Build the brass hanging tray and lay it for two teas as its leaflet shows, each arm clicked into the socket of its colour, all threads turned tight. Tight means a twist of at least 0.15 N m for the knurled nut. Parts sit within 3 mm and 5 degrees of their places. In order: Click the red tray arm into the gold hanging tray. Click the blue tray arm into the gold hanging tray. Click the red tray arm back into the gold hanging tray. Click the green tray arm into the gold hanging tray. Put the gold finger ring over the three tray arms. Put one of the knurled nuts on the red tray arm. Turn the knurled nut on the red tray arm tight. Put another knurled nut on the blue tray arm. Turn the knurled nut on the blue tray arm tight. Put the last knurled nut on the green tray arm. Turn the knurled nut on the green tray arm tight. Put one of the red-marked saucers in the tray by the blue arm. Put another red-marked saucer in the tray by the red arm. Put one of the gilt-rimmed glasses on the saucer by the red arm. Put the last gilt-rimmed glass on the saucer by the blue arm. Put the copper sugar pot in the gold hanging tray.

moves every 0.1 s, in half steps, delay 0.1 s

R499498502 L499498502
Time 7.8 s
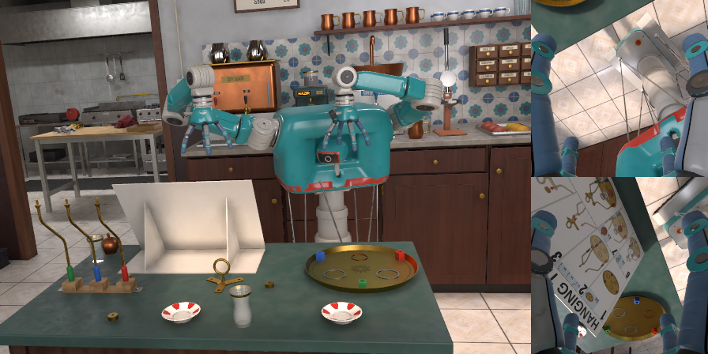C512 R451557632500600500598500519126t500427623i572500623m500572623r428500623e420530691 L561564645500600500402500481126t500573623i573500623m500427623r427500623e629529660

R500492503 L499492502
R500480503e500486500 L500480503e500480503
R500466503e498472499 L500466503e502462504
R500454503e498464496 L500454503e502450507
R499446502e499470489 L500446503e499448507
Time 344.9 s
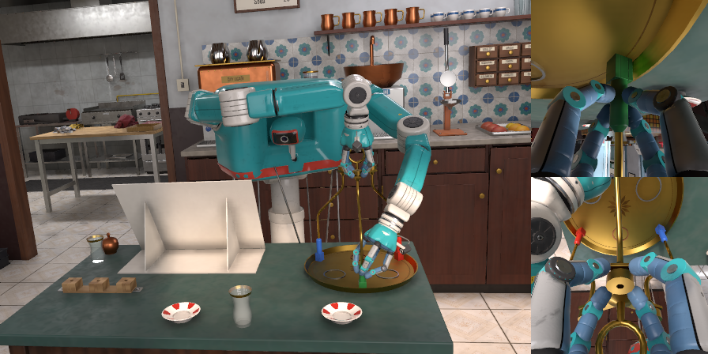C512 R556568567504597523433485573028t500479622i521500623m500521623r479500623e482522565 L554630546444579476580543458011t500512623i515500623m500488624r488500622e607555620

R500500500500484497500t500504500i496500500r505500500 L500508503t503480488i467498477m509536470r528498477
R500500500502540510500t500501499i498500499m500497498r502500499 Lt503480488i467498477m509536470r528498477
R500498500504582520500t500504498i493500497m500492496r507500497 Lt503480488i467498476m509535470r528498477
R500498500505600525500t500506497i489500495m500488494r511500495 Lt503480488i467498477m509535471r528498477
R500498500503598524500t500505498i492500496m500491496r508500496 Lt503480488i467498477m509535471r528498477
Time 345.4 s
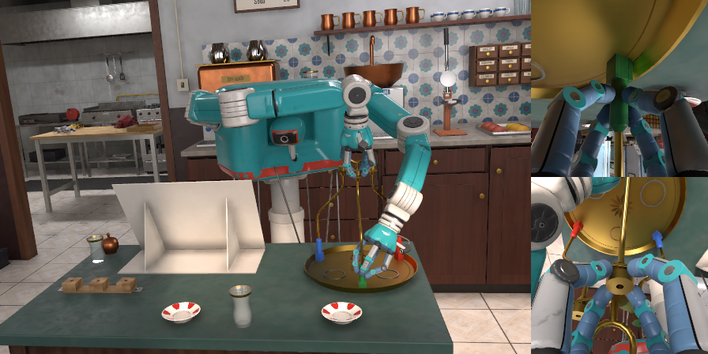C512 R556568567504597523436485575022t500482623i518500623m500518623r483500623e482522565 L554630546444579476580543458011t500512623i515500623m500488624r488500622e607555620

R500498500501562514500t500501499i498500499m500498499r502500499 Lt503480488i467498477m509535470r528498477
R500496500500514503500t500498501i502500501m500502501r498500501 Lt503480488i467498477m509536470r528498477
R500496500499460492500t500497501i503500501m500503501r496500501 Lt503480488i467498476m509535470r528498476
R499498502497420482500t500496500i504500500m500504500r495500500 Lt503480488i467498477m509535471r528498477
R499500502497400476500t500497500m500504500 Lt503480488i467498477m509535471r528498477
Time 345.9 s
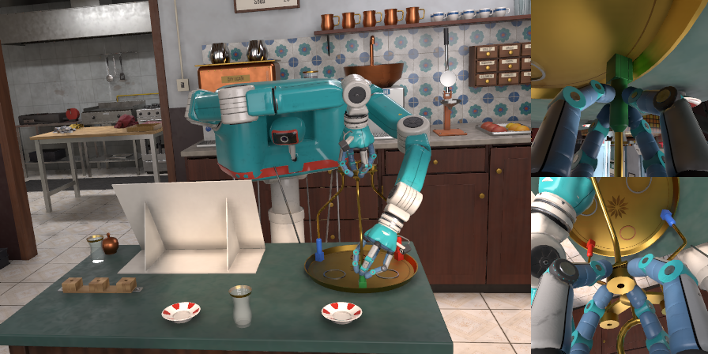C512 R556568567504597523465480592024t500482623i519500623m500519624r482500623e482520565 L554630546444579476580543458011t500512623i515500623m500488624r488500622e607555620

R500498500497402476500t500504500i495500500m500496499r504500500 Lt503480488i467498477m509535470r528498477
R500498500497438485500t500503500i494500499m500493498r505500499 Lt503480488i467498477m509536470r528498477
R500498500500486497500t500502500i498500500m500496499r502500500 Lt503480488i467498476m509535470r528498477
R500498500502540510500t500501500i498500499m500498499r501500500 Lt503480488i467498477m509535471r528498477
R500498500503582518500t500505498i493500497m500493497r506500497 Lt503480488i467498477m509535471r528498477
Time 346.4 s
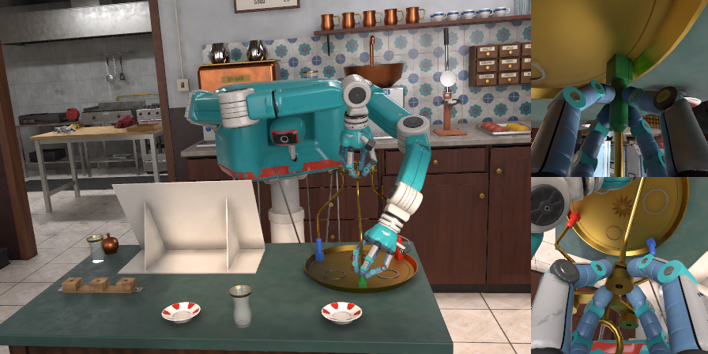C512 R556568567504597523416490554023t500482623i519500623m500518623r482500623e482522565 L554630546444579476580543458011t500512623i515500623m500488624r488500622e607555620

R500498500503600524500t500508497i488500495m500488495r511500495 Lt503480488i467498477m509535470r528498477
R502498501503598524500t500505497i491500496m500491496r508500496 Lt503480488i467498477m509536470r528498477
R502498501503562515500t500501499i498500499m500498499r502500499 Lt503480488i467498477m509535470r528498477
R499496502502514504500t500498500i502500500m500502500r497500501 Lt503480488i467498477m509535471r528498477
R500496500499460492500t500497501i504500500m500503500r496500501 Lt503480488i467498477m509535471r528498477
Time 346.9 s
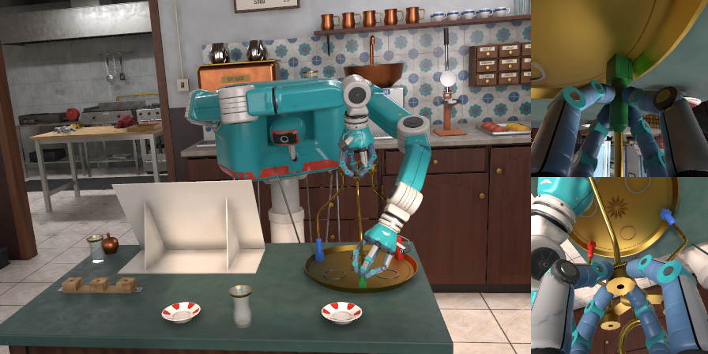C512 R556568567504597522477479595021t500483622i518500623m500518623r483500622e482520565 L554630546444579476580543458011t500512623i515500623m500488624r488500622e607555620

R500498500498420480500t500496501i505500500m500504500r495500501 Lt503480488i467498477m509535470r528498477
R500500500497400476500i503500500 Lt503480488i467498477m509536470r528498477
R500500500495402475500t500504500i496500500m500496500r504500500 Lt503480488i467498476m509535470r528498477
R500498500497438485500i496500500m500495500r505500500 Lt503480488i467498477m509535471r528498477
R499498502500486497500 Lt503480488i467498477m509535471r528498477
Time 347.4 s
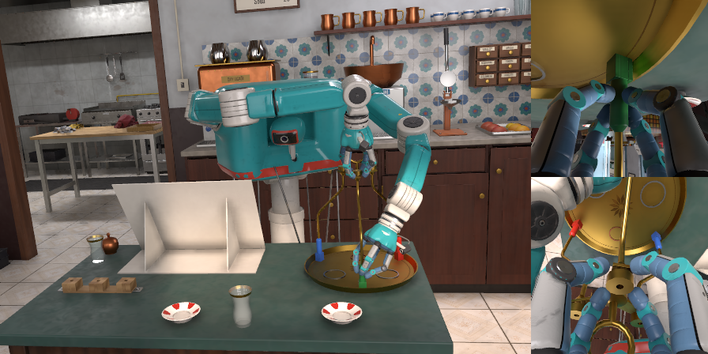C512 R556568567504597523421489560028t500480623i521500623m500521623r479500623e482522565 L554630546444579476580543458011t500512623i515500623m500488624r488500622e607555620

R499498502502540510500t500501500i499500500m500498500r501500500 Lt503480488i467498477m509536470r528498477
R500498500502582520500t500505497i493500497m500493496r506500497 Lt503480488i467498477m509536470r528498477
R500498500503600524500t500508496i488500495m500488494r511500495 Lt503480488i467498477m509535471r528498477
R500498500505598522500i489500495 Lt503480488i467498477m509535471r528498477
R499496502503562515500r509500496 Lt503480488i467498477m509535471r528498477
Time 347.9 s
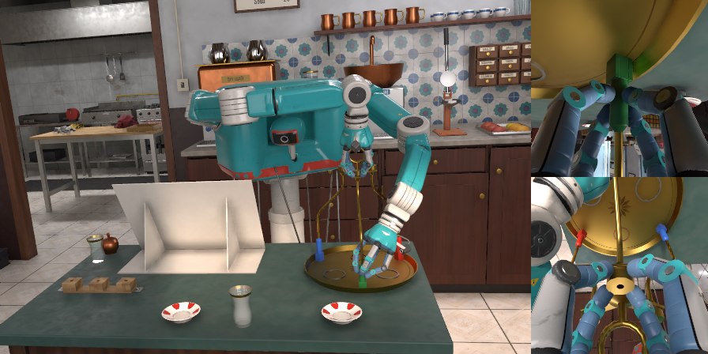C512 R556568567504597523452482586021t500484623i518500623m500518623r483500622e482521565 L554630546444579476580543458011t500512623i515500623m500488624r488500622e607555620

R499496502502524507500 Lt503480488i467498477m509536470r528498477
Ri491500496 Lt503480488i467498477m509536470r528498477
Lt503480488i467498477m509535471r528498477
Rt500505498i493500497m500492496r506500497 Lt503480488i467498477m509535471r528498477
R500496500500498500500t500502499i498500499m500497499r502500499 Lt503480488i467498477m509535471r528498477
R500496500500490497500t500499500i501500500m500501500r499500500 Lt503480488i467498477m509536470r528498477
